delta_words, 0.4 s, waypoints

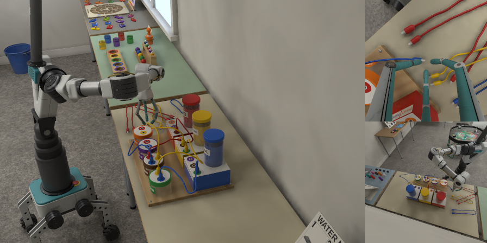R -222 1173 1846, 0 100 0, 74 0 67, 28, tips 0 -20 200, 18 10 200, -18 10 200. Base. Camera 1224, -2 54 84, 100 3 0

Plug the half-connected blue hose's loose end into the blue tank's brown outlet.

R left 1 near 9 tipaway 2 cw 5 tipright 1 close 1t500500500i500500500m500500500 B500500500
